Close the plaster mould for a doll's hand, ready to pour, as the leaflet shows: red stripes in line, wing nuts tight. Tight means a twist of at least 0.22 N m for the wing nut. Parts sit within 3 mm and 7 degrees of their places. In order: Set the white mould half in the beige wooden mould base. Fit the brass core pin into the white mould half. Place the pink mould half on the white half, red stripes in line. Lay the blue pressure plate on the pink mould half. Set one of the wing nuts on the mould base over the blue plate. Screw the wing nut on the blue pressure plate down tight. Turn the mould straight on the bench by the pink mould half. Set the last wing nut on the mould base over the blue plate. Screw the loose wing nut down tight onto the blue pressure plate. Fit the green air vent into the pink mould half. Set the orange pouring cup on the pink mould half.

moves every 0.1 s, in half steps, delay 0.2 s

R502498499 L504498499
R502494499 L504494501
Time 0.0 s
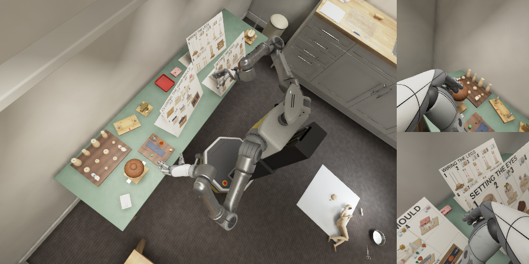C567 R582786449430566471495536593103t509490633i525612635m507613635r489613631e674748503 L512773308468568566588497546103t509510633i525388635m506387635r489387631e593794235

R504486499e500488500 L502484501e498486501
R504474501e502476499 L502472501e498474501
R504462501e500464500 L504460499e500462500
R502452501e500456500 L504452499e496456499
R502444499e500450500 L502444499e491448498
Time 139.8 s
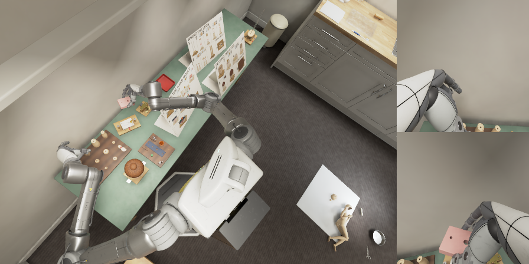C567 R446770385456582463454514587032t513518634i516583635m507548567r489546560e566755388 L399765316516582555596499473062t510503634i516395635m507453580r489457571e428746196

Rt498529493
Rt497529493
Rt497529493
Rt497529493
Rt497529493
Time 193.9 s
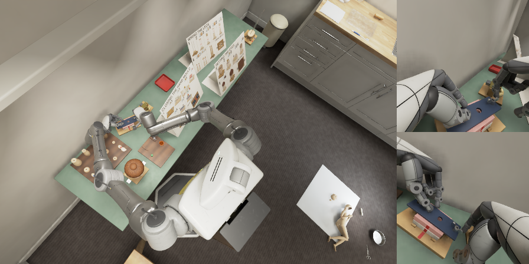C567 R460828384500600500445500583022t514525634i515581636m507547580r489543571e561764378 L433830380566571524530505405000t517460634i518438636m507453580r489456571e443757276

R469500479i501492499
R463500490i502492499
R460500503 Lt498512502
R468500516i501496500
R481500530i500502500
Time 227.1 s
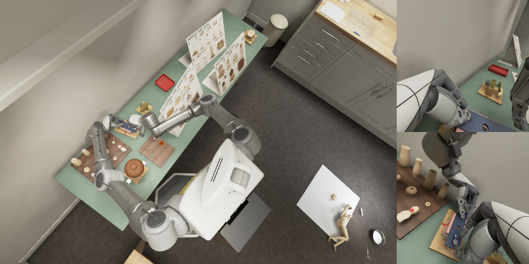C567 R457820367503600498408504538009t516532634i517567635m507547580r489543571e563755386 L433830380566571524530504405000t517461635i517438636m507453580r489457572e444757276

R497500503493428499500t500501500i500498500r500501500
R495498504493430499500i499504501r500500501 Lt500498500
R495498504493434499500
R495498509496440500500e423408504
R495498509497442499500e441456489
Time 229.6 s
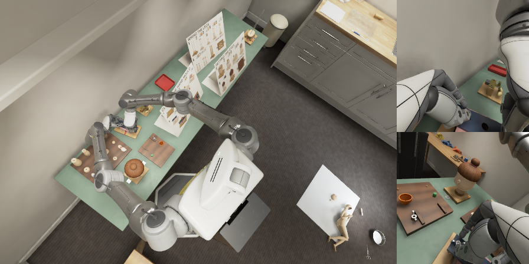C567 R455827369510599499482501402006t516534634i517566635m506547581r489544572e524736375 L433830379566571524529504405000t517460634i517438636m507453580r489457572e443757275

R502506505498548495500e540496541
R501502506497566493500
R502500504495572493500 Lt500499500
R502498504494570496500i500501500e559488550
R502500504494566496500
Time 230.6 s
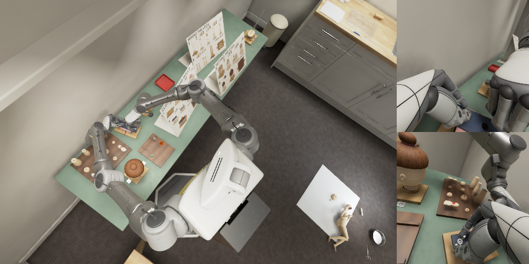C567 R455829369512598482413501451008t516533634i517567635m506547581r489544572e542732391 L433830379566571524529504405000t517461634i517438636m507453580r489457572e443757275

Rt501513497i501488496
Rt501512497m500500496r500500497
R501500497501496502500t501511497i500490497r500500497
R498500496506460504500t501508498i500493498m500500499r500500499
R499498494510428507500t500502500i499499500m500500502r500500502
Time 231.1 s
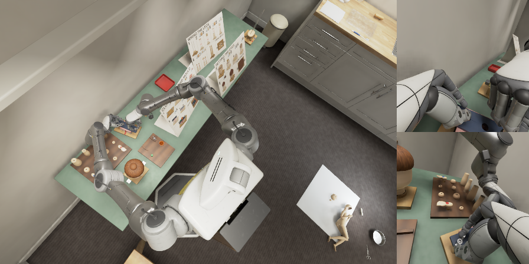C567 R455829369509597479407500462006t516534634i518566635m507547576r489544569e543728393 L433830380566571524529504405000t517461634i517438636m507453580r489457572e443757276

R499490494506442504500t500498500i499503500r500500504
R498482496501476502500i499506501m500500502
R498476501t499497501m500500502r500500502e492484506
R501476502m500500502
R499478503t500499500
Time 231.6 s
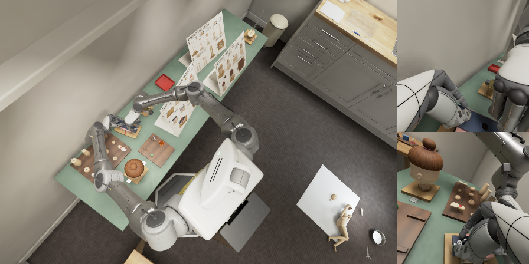C567 R455827369512598487427500432007t516533634i517567635m507547578r489544571e540734389 L433830379566571524529504405000t517461634i517438636m507453580r489457572e444757276

R501484502m500500501
hold
R500498500
hold
Lt500499501
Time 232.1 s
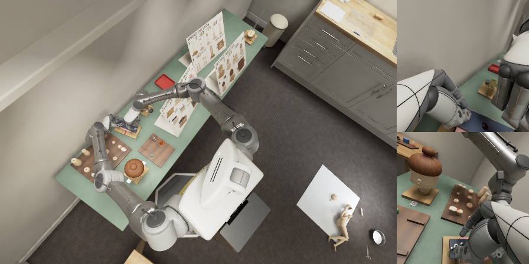C567 R455823369512598487427500432010t515532634i517569635m507547580r489544571e541730391 L433830379566571524529504405000t517460634i517438636m507453580r489457572e443757275

hold
Le502492514
L503518497e497482517
Le495480518
hold
L501518497t500500499e504492514
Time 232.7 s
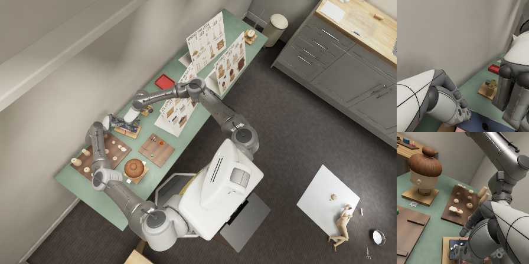C567 R455822369512598487427500432010t515532634i517569635m507547580r489544571e541730391 L433830379566571524530505405000t517460635i517438636m507453580r489457572e442755276

Lt500500499
hold
hold
hold
R502498514495510498500 L501494497t500501500i500499500
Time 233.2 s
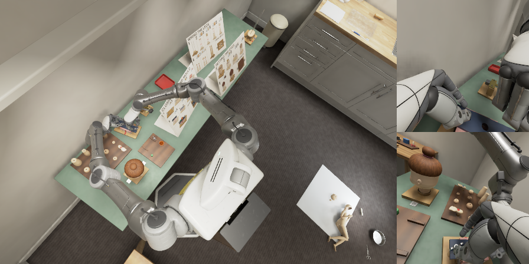C567 R455822369512598487427500432010t515532634i517569635m507547580r489544571e541730391 L433830380566571524530504405000t517461634i517438636m507453580r489457572e440752278

R506496533489522496500 L500472500501502508500t499505500i499495499
R510494552482538495500 L501448513501510526500t498510500i499492499
R517490563478548494500 L504436520501518546500t498512500i499489500
R523488571474556496500e539510513 L512450521501524556500t498511500i499488501
R524492575473558494500 L513472520501526561500t498510500i499488500
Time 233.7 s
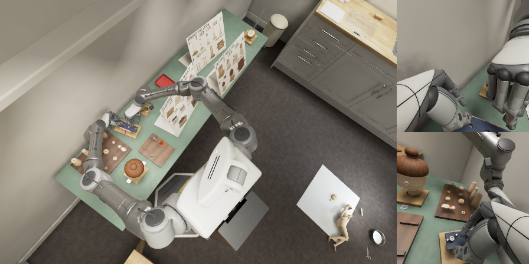C567 R456822377512596475415497447010t515532634i517569635m507547580r489544571e544731393 L432825382558579520525507403008t516468634i517433635m507453580r489457572e434749272

R518496571475554493500 L514488511499524557500t499509500i500489500e488440536
R516502561476548495500 L518496501498522551500t498510500i500489500e493470514
R514502557479546496500 L527502486499522548500t498511500i500489500e500522480
R516502556478546494500 L536506469500524550500t498511500i500489500e508566453
R516502556480546494500 L542508455501524556500t498509500i500492500e511574447
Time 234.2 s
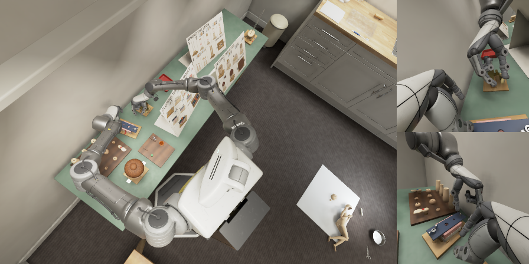C567 R460821394499587452400495493010t515532634i517569635m507547580r489544571e555733397 L434821385517598511498511401034t513483634i516414636m507453580r489457572e426732276

R513500545483538497500 L544512450502524558500i500495500
R511502530488526499500 L541518454501522552500
R506502515496514500500 L526530465500514535500
L513534479500508520500
L504524489500504509500
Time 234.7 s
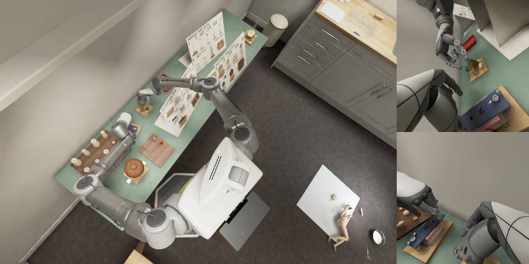C567 R462821405485579441403500525010t515532634i517569635m507547580r489544571e561734398 L442824375473596512474505404050t511494634i516404636m507453580r489457572e428747264

hold
hold
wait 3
R502496495
R501494493 L499500498
hold
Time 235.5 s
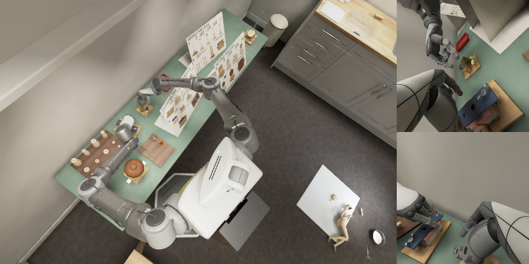C567 R462821406484580442404500526010t515532634i517569635m507547580r489544571e561734398 L443828373468594513471503404050t511494634i516404636m507453580r489457572e431751262

hold
hold
L500516500499498498500
L500532500
L502540499499498498500
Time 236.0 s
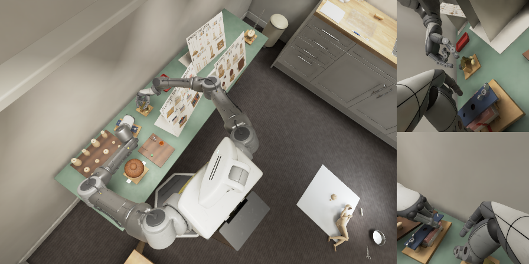C567 R462821405484580442404500526010t515532634i517569635m507547580r489544571e562734399 L443828373468594513471503404050t511494634i516404636m507453580r489457572e431751262

L502532499
L501520497
hold
hold
hold
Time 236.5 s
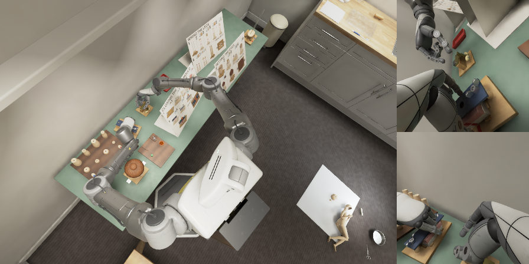C567 R462821405484580442404500526010t515532634i517569635m507547580r489544571e562734399 L443836374469594511473503404050t511494634i516404636m507453580r489457572e435756264

hold
Lt500501500i500501500
Lt500498500i500504500
Lt501494500i500508500
Lt501491500i500510500
Lt501491500i500511500
Lt501491500i500505500
Lt501492500i500500499
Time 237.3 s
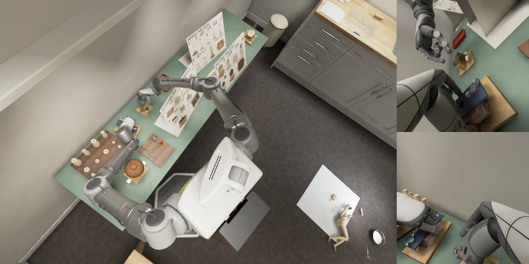C567 R462821405484580442404500526010t515532634i517569635m507547580r489544571e562734399 L443836374469594512473503404039t512488634i516413636m507453580r489457572e435756264

Lt500497499i501508499r500500499
Lt500487498i502520497m500500497r500500497
Lt501477495i503530493
Lt501475495m500500496r500500497
Lt502471494i504530492m500500497r500500497
Lt502472494m500500497r500500497
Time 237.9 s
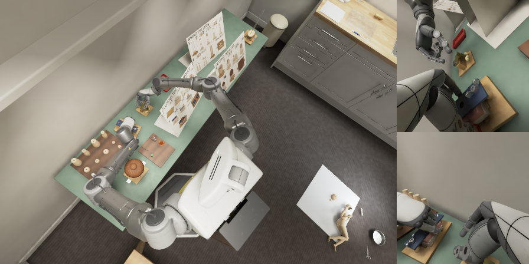C567 R462821405484580442404500526010t515532634i517569635m507547580r489544571e562734399 L443836374469594512473503404032t513484634i516418635m507453577r489457569e435756264

Lt502472494m500500497r500500497
L501498497t502472494m500500497r500499497
Lt502472494m500500497r500499497e500494509
Lt502472494m500500497r500499497e488476518
Lt502472494m500500497r500499497e480458529
Lt502472494m500499497e480450535
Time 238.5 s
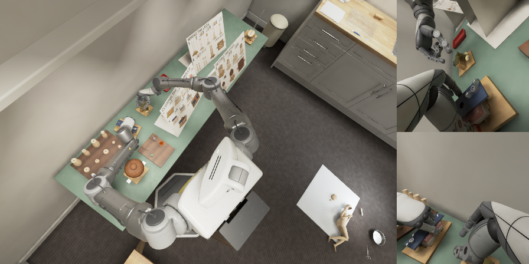C567 R462821405484580442404500526010t515532634i517569635m507547580r489544571e562734399 L443836374469594512473503404032t513483634i517418635m507453572r489456564e435756264

Lt502472494r500499498e483448536
Lt502472494r500498499e487450539
Lt502472494e491456535
Lt502472494
Lt502472494
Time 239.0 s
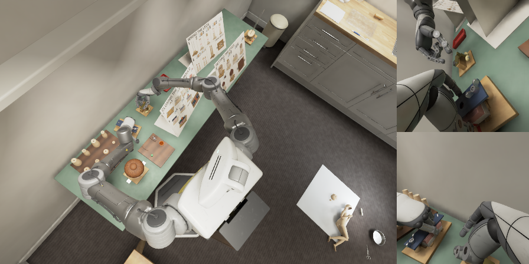C567 R462821405484580442404500526010t515532634i517569635m507547580r489544571e562734399 L443836374469594512473503404032t513483634i517418635m507452568r489454560e430744271

Lt502472494
Lt503472494
Lt503472494
L499498498500498500500t503472494
L500496500500494500500t503472494
L503496503500488500500t503472494e508500514
L505498507500480500500t503472494
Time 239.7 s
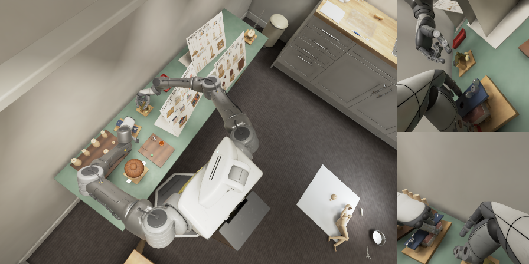C567 R462821405484580442404500526010t515532634i517569635m507547580r489544571e562734399 L443836374469594511473503404032t513483634i517418635m507452568r489453560e429741273

L507496510500474500500t503471494
L509496511501468502500t503471494i502528493
L509498511501464502500t504470494
L507498512501460502500t504470494
L505496511501458502500t504470494e534518528
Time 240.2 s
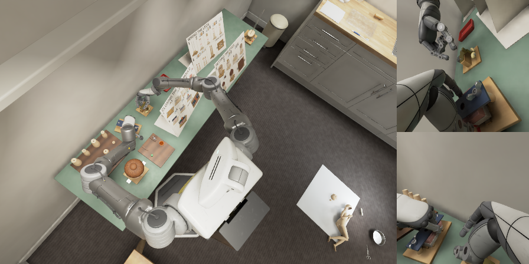C567 R462821405484580442404500526010t515532634i517569635m507547580r489544571e562734399 L443836376468594505491503400033t513485634i518419635m507452568r489453560e432743276

L503496507500458500500t504470494e535516530
L501498506500460500500t504470494e536516528
L500498504501460502500t504470494
L499498503501462502500t504470494
L498498501501466502500t504470494
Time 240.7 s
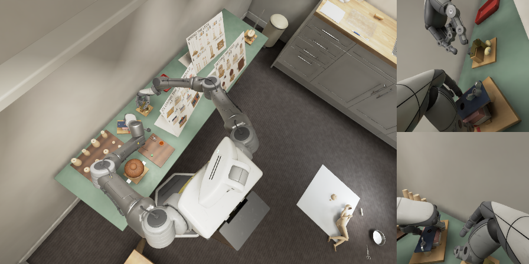C567 R462821405484580442404500526010t515532634i517569635m507547580r489544571e562734399 L444836378468595494526503404033t513484634i518419635m507452568r489453560e440748282

L496496502501472502500
L498498501500476500500
L497498499500482500500
hold
hold
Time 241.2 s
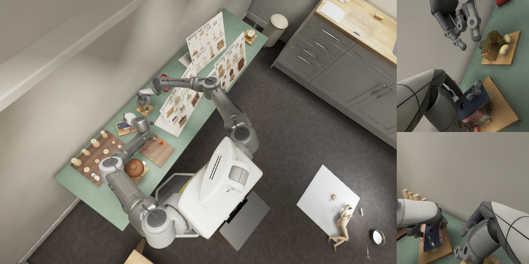C567 R462821405484580442404500526010t515532634i517569635m507547580r489544571e562734399 L444836379471594486551503414033t513485634i518419635m507452568r489453560e447752286

Lt504475496i501523495
Lt501491499i500509499
Lt500501500i500499500
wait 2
Lt500501500i500499500
Lt500502500i500498500
Lt499505500i500493500m500501503r500501503
Lt499505500i499491500m500501506r500501505
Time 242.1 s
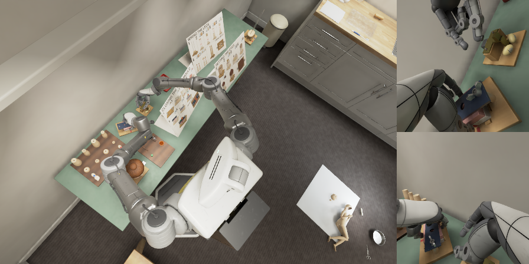C567 R462821405484580442404500526010t515532634i517569635m507547580r489544571e562734399 L444836379471594484554503416037t512487634i518416635m507452568r489453560e448752287

Lt500503500i499493500m500500506r500501506
L501496497i499497500m500500507r500501506
L501482497m500500506r500501505
L499466498t500499500m500501505r500502504e485480506
L499460498r500502503
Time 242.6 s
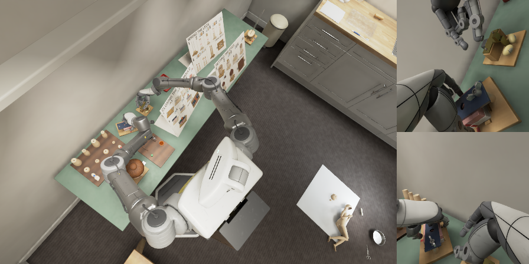C567 R462821405484580442404500526010t515532634i517569635m507547580r489544571e562734399 L444836379471594484554503416045t512492634i517407636m507453576r489455568e448752287

L499462498m500500501
L501474497
hold
hold
hold
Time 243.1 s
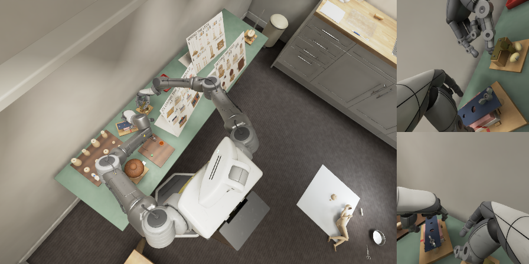C567 R462821405484580442404500526010t515532634i517569635m507547580r489544571e562734399 L444828379471594485554503416045t512491634i517407636m507453580r489457571e444748287

Le501486513
Le492458527
Le490434542
Le495426548
Le505426550
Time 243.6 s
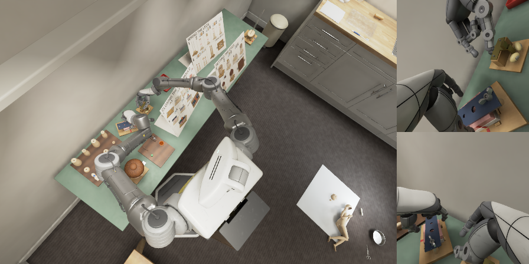C567 R462821405484580442404500526010t515532634i517569635m507547580r489544571e562734399 L444828379471594485554503416045t512491634i517407636m507453580r489457571e443744289

Le515426553
Le521428552
Le530432552
L501496497e541438554
L500494500e542450545
